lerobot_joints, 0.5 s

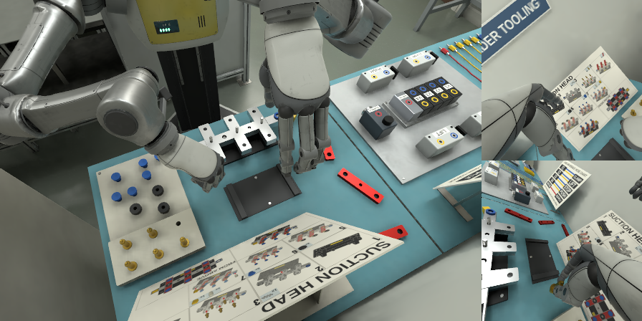R joints 68 44 -52 113 69 -72 24, 633 -27 109, 0 -1 -100, 57 82 0, 0, tips 17 40 134, 17 63 134, 7 49 68, -11 47 60. L joints 85 36 -37 98 57 -112 62, 694 92 326, 0 0 -100, -100 0 0, 104, tips 9 10 133, 25 -112 135, 7 -113 135, -11 -113 131. Torso joints 630. Base. Camera 911 -21 642, -50 13 -86, 25 97 0
{"right_j1.pos": 67.9, "right_j2.pos": 44.1, "right_j3.pos": -52.1, "right_j4.pos": 113.4, "right_j5.pos": 69.5, "right_j6.pos": -71.6, "right_j7.pos": 24.0, "right_grip.pos": 0, "right_thumb_x.pos": 16.9, "right_thumb_y.pos": 40.1, "right_thumb_z.pos": 133.6, "right_index_x.pos": 17.2, "right_index_y.pos": 62.7, "right_index_z.pos": 134.5, "right_middle_x.pos": 7.0, "right_middle_y.pos": 48.9, "right_middle_z.pos": 68.0, "right_ring_x.pos": -10.7, "right_ring_y.pos": 46.7, "right_ring_z.pos": 60.3, "left_j1.pos": 84.7, "left_j2.pos": 36.5, "left_j3.pos": -37.3, "left_j4.pos": 98.5, "left_j5.pos": 56.9, "left_j6.pos": -111.7, "left_j7.pos": 61.5, "left_grip.pos": 100, "left_thumb_x.pos": 8.8, "left_thumb_y.pos": 9.9, "left_thumb_z.pos": 133.1, "left_index_x.pos": 24.9, "left_index_y.pos": -112.5, "left_index_z.pos": 134.8, "left_middle_x.pos": 6.5, "left_middle_y.pos": -112.5, "left_middle_z.pos": 135.3, "left_ring_x.pos": -11.3, "left_ring_y.pos": -113.2, "left_ring_z.pos": 131.3, "t1.pos": 630.0, "forward.pos": 0.0, "left.pos": 0.0, "turn_left.pos": 0.0}

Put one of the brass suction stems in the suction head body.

{"right_j1.pos": 72.3, "right_j2.pos": 35.6, "right_j3.pos": -56.6, "right_j4.pos": 121.7, "right_j5.pos": 62.0, "right_j6.pos": -77.1, "right_j7.pos": 41.4, "right_grip.pos": 0, "right_thumb_x.pos": 17.5, "right_thumb_y.pos": 53.0, "right_thumb_z.pos": 129.0, "right_index_x.pos": 19.1, "right_index_y.pos": 50.3, "right_index_z.pos": 129.8, "right_middle_x.pos": 7.0, "right_middle_y.pos": 49.0, "right_middle_z.pos": 68.0, "right_ring_x.pos": -10.7, "right_ring_y.pos": 46.0, "right_ring_z.pos": 60.6, "left_j1.pos": 84.8, "left_j2.pos": 36.5, "left_j3.pos": -37.3, "left_j4.pos": 98.5, "left_j5.pos": 56.9, "left_j6.pos": -111.7, "left_j7.pos": 61.5, "left_grip.pos": 100, "left_thumb_x.pos": 8.8, "left_thumb_y.pos": 9.9, "left_thumb_z.pos": 133.1, "left_index_x.pos": 24.9, "left_index_y.pos": -112.5, "left_index_z.pos": 134.8, "left_middle_x.pos": 6.5, "left_middle_y.pos": -112.5, "left_middle_z.pos": 135.3, "left_ring_x.pos": -11.3, "left_ring_y.pos": -113.2, "left_ring_z.pos": 131.3, "t1.pos": 629.2, "forward.pos": 0.0, "left.pos": 0.0, "turn_left.pos": 0.0}
